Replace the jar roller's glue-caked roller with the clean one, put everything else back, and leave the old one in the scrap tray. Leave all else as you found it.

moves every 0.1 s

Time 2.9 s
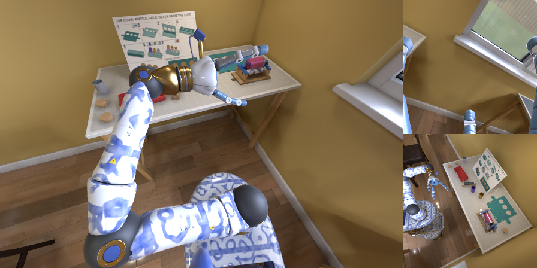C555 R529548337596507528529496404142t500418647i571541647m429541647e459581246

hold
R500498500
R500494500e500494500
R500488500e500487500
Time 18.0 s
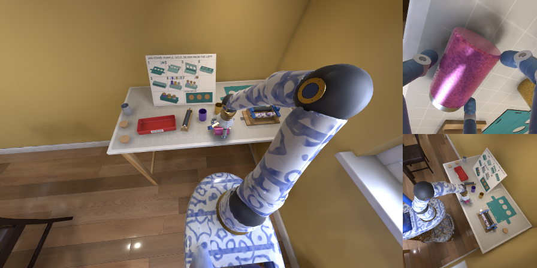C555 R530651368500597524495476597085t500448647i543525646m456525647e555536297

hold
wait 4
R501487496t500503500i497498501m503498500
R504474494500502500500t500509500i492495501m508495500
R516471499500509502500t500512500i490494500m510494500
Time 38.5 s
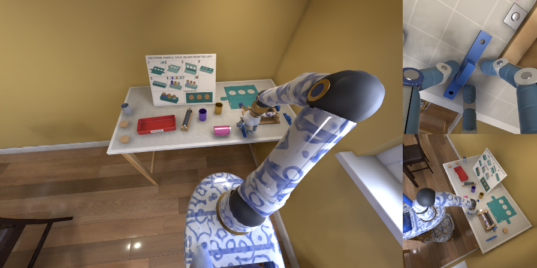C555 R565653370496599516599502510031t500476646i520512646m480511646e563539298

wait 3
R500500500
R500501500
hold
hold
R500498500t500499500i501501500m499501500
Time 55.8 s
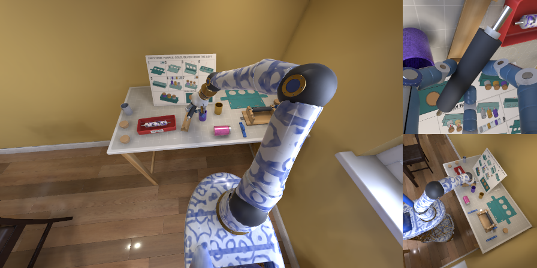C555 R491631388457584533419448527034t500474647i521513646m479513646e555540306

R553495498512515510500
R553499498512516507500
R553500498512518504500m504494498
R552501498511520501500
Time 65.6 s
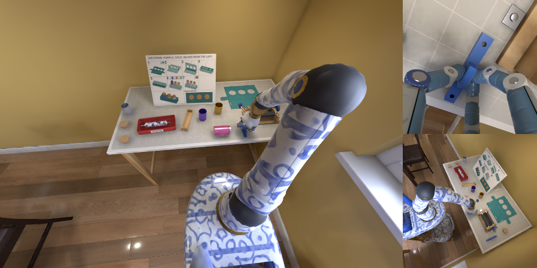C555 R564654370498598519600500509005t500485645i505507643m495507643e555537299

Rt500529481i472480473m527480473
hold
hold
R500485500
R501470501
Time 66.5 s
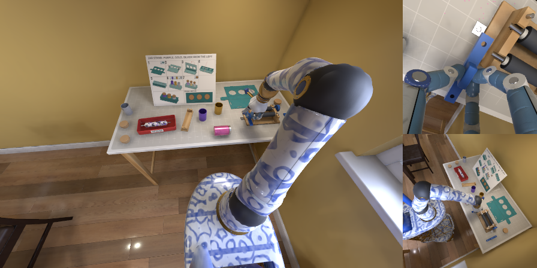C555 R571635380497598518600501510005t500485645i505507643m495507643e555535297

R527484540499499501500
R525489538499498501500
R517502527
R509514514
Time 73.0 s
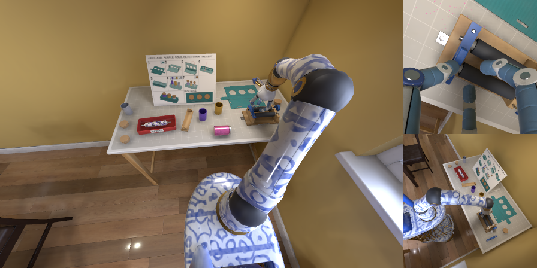C555 R584631392498599517600501510032t500476647i521512647m478512647e563543308

R552502496501501500500
R552504495
R551504496
R551505496501500499500
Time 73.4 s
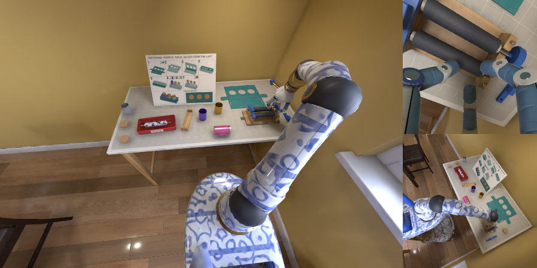C555 R606633390497598517600501509032t500476647i521512647m479512647e572549309

R550508496
R550511496501501499500e527523503
R550516496
R545519496501501499500
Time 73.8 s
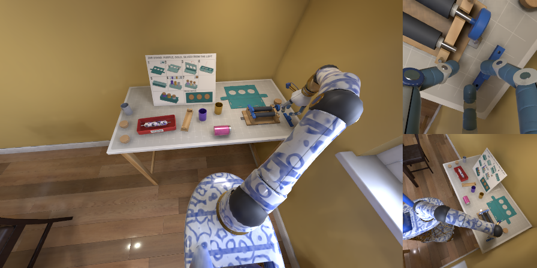C555 R628638388498598518600501508032t500476647i521512647m479512647e584559311

R537519497
R525515498
R513508499
hold
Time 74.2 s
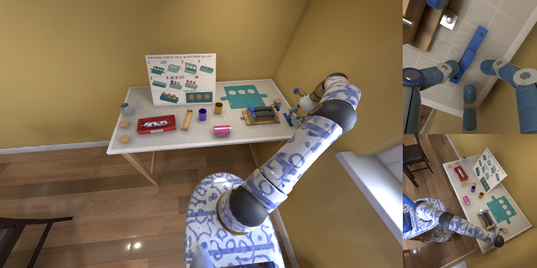C555 R639644387498598519600500508032t500476647i521512647m479512647e590568313

hold
R499511503501501500500
R499521505
R499523505
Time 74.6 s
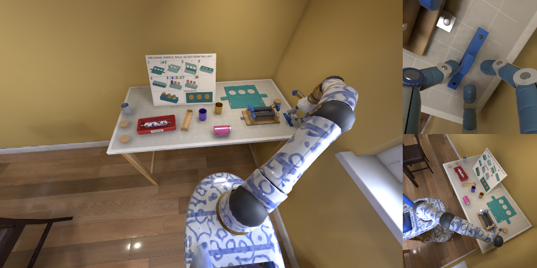C555 R639649388498598519600500507032t500476647i521512647m479512647e590569314

R500518504
R500511502
hold
hold
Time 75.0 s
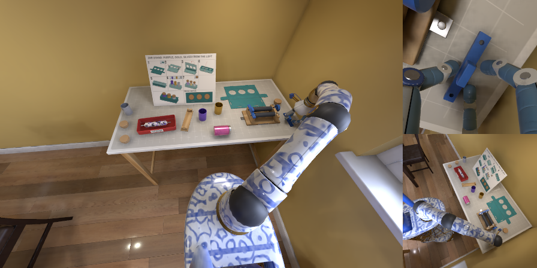C555 R639654389499598520600500507032t500476647i521512647m479512647e591572315

hold
Rt500504500i497498500m503498500
Rt500506500i495497500m505497500
Rt500506500
Rt500506500i495497500m505497500
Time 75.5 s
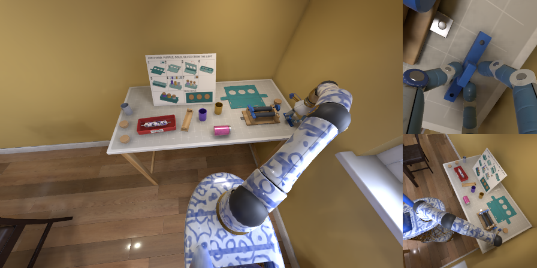C555 R639654389499598520600500507022t500482647i517510647m483510647e591572315

Rt500506500i495497500m505497500
Rt500501500i497499500m505497500
Rt500507496i492495495m508495495
Rt500520488i478486484m522487484
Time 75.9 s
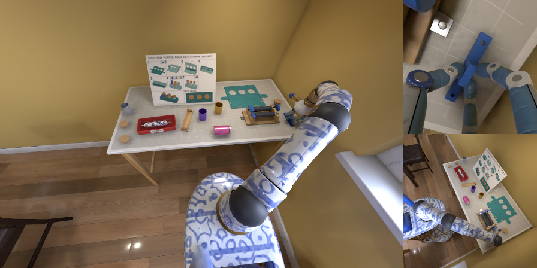C555 R639654389499598520600500507015t500484647i513508647m487508647e591572315

Rt500530480i468480472m531481473
Rt500532478i471479473m528478473
Rt500530479i473480473m526480474
hold
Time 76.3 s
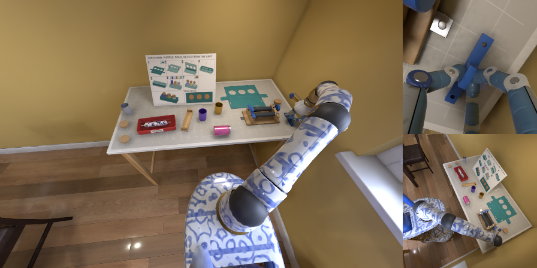C555 R639654389499598520600500507006t500486646i505508643m495508642e591572315

Rt500530480
hold
hold
R500487500
R498474500
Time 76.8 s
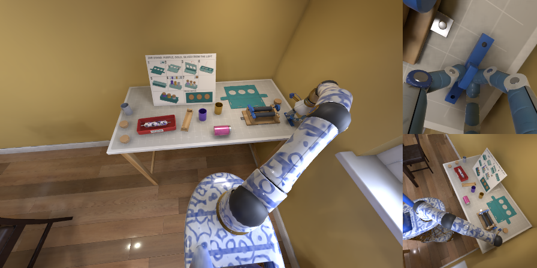C555 R639652389498598520600500507006t500486645i505508643m495508642e591571314

R492465502
R485464505500499502500
R474468509499498503500
R466475512499498503500
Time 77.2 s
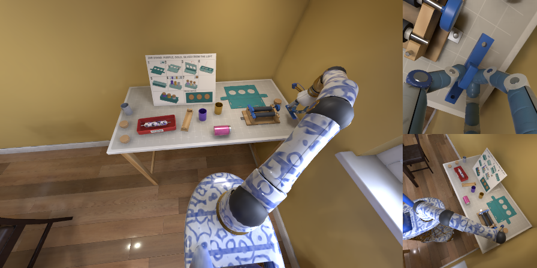C555 R632637392497598520600502508006t500486645i505508643m495508642e586565314

R461481514
R462487513499499502500
R475500509499499502500
R489512504
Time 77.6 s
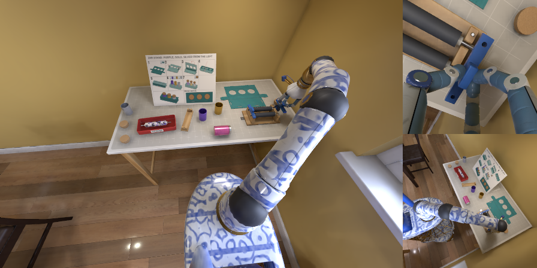C555 R618632397494598518599504510006t500486645i505508643m495508642e580561316

R497511501
R499504500
hold
hold
R499499500
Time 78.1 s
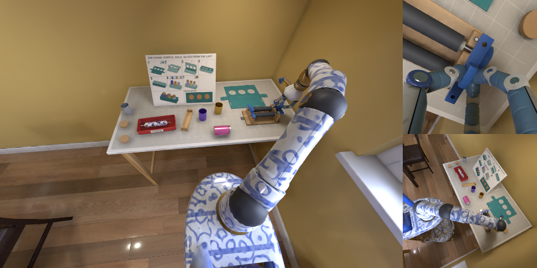C555 R617635397493598518599505510006t500486645i505508643m495508642e580561316

R497500500
R495500500501499500500
R494500500
R496500499
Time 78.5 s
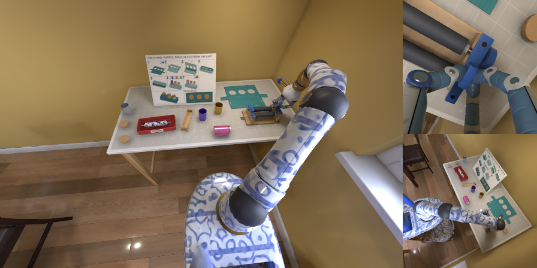C555 R615635397493598519599505511006t500486645i505508643m495508642e579560316

R498501500
R499502500
R500502500e503501499
R500503500e503501499
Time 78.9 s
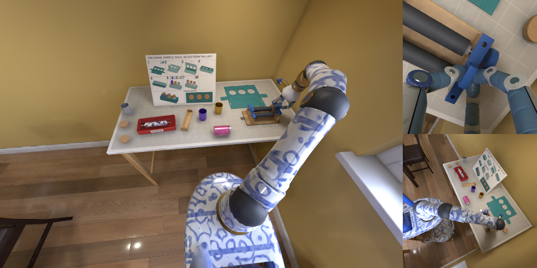C555 R615636397493598519599505511006t500486645i505508643m495508642e580560315

R500504500e502501500
R500504500e501501500
R500505500e501501500
R500506500e501501500
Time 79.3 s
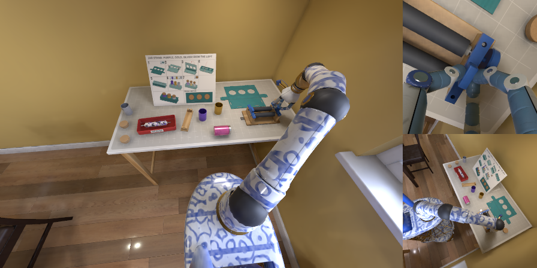C555 R615639397493598519599505511006t500486645i505508643m495508642e580560315

R500505500e500501500
R500505500e500501501
R500505500e500501501
R500507500e501502500
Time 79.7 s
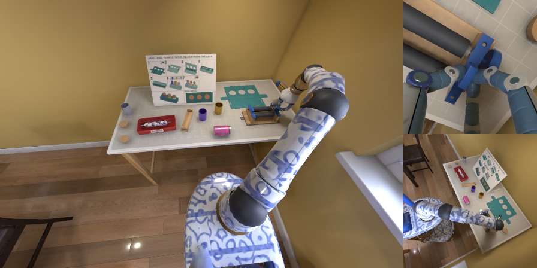C555 R615640397493598519599505511006t500486645i505508643m495508642e580560316

R500509500e501503501
R500511500499500500500e501503501
R500512500e502503501
R500512500m525480475
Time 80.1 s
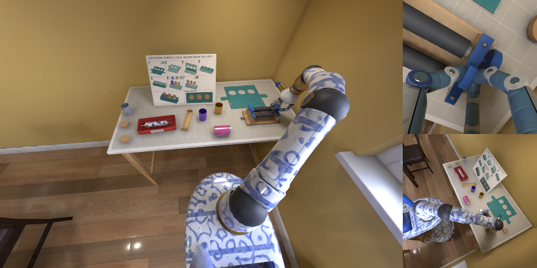C555 R615640397494598520599504511006t500486645i505508642m495508642e581560316

R501501501500500500500
R500501501
hold
hold
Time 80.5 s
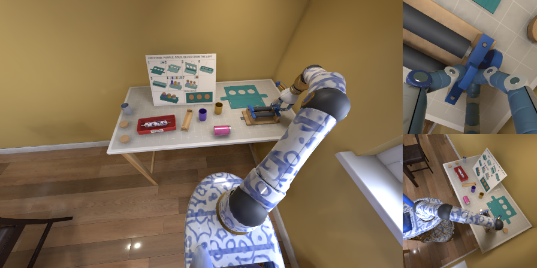C555 R615640397494598520599504511006t500486645i505508643m495508642e580560315

R501501501499500500500
hold
R500501500
R500499500
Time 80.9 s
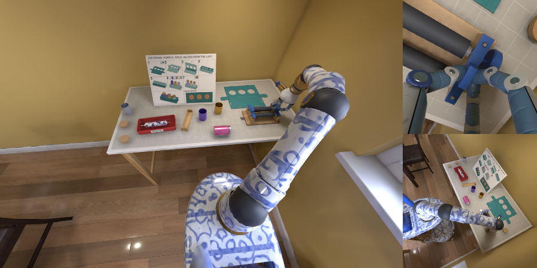C555 R615640397494598519599504511006t500486645i505508643m495508642e580560315

R500498500
hold
R500498500
hold
hold
R500500500
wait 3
Rt500528482i475481476m525482477
Rt500516490i486488488m513488489
Rt500499498i505499500m495499500
Rt500491501i515504504m485505504
Rt500490501i516505504m484505504
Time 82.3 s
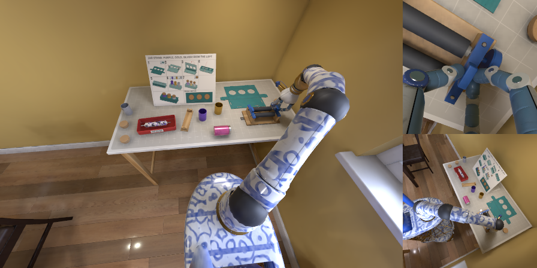C555 R615640397494598519599504511012t500483645i509509643m492509642e580560315

Rt500492502i515504504m483504505
Rt500497501i506501501
Rm497500501
Rt500501500i499500500m502499500
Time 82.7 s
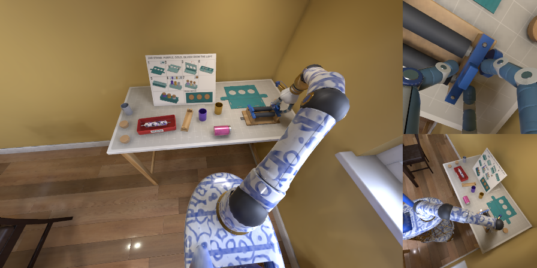C555 R615640397494598519599504511035t500475647i522512646m476513647e580560315

hold
Ri498500501
hold
Rm502499500
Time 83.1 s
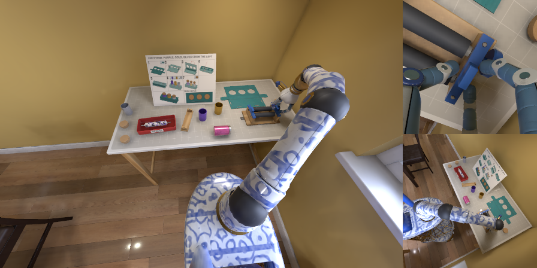C555 R615640397494598519599504511032t500476647i520511647m478512647e580560315

Ri500501500
Ri500502500
Rm501499499
R499494499500499500500t500497500i504504500m497501499
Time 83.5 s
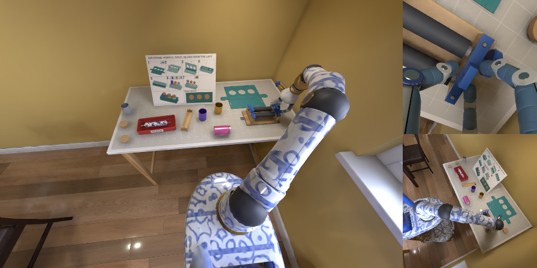C555 R615640397494598519599504511031t500476647i520511647m480512647e580560315

R498479495500497500500t500491500i510508500m491505499
R490473490501493498500t500486500i514508500m486508500
R472484485502484496500t500483500i515508500m485509500
R457497482502477495500t500483500i515507500m485509500
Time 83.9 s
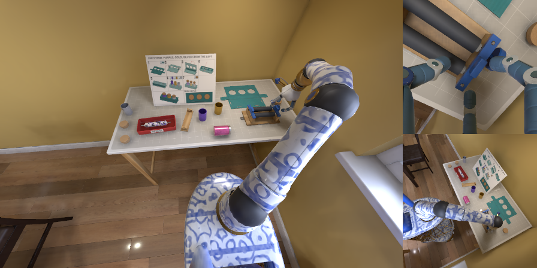C555 R609632393494598520597501523060t500462647i533520647m467519646e576552310

R451502481503475494500t500484500i514507500m486508500
R450503481503475494500
R450504480502474494500
R450504480502474494500
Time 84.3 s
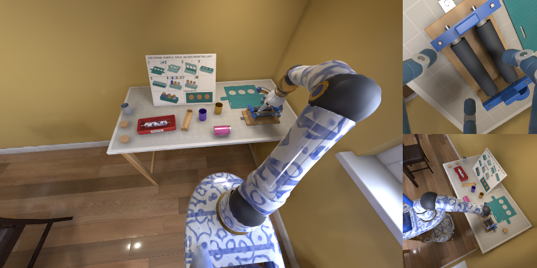C555 R587634385496597523581490558090t500446647i546526647m454527647e566541299

R450504481502475494500
R451504481502475494500e483487482
R451504481502475494500
R450504481502475494500
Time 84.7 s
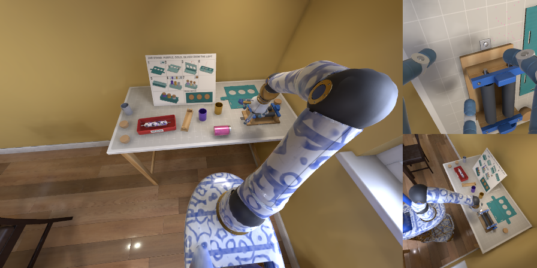C555 R566635377496597525552481583091t500446647i546527647m453527646e557534291

R449504481502474494500
R451504481502475493500
R451504481502475493500
R454504483501477494500
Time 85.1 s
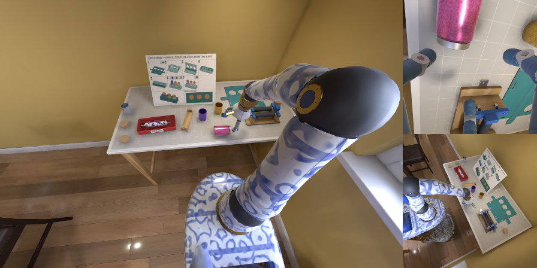C555 R544637369497596527515473595091t500446647i546527647m453527646e547530285

R463503486501481495500
R474502490501486496500
R482501494500491498500
R488501496500494499500
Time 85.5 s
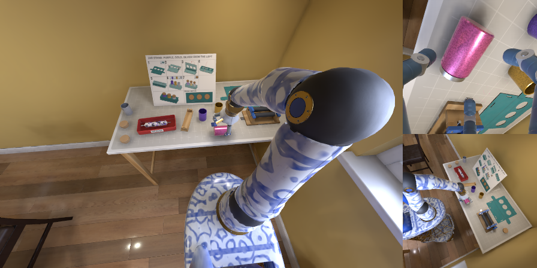C555 R532638364497596528492472596091t500446647i546527647m453527646e542529282

hold
hold
hold
R500500500
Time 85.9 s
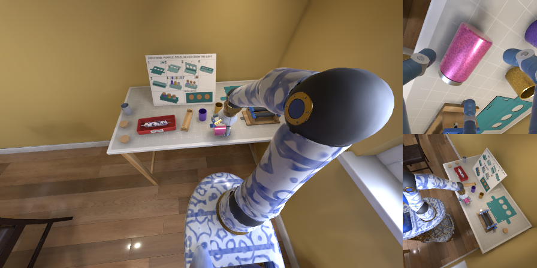C555 R530638363497596528489472595091t500446647i546527647m453527646e541529281

R500501500
R499510503500501500500
R498523508499502500500
R498528509499502500500
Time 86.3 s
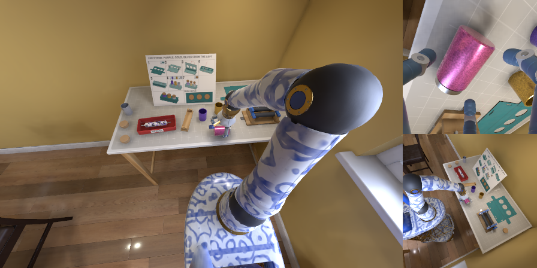C555 R530645366497596527491473596091t500446647i546527647m453527646e544530287

R499524507
R499514503
hold
R500501500
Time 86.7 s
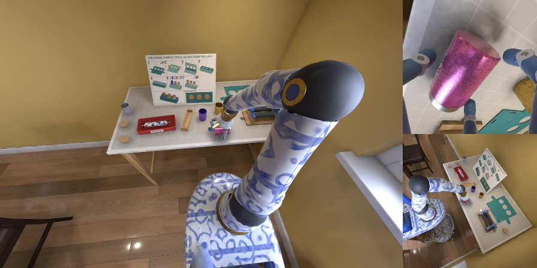C555 R530650367497596527491473596091t500446647i546527647m453527646e546533294

hold
Rt500501500i499500500m502499500
Rt500507500i494497500m506496500
Rt500512500i490494500m511494500
Rt500511500i490494500m510494500
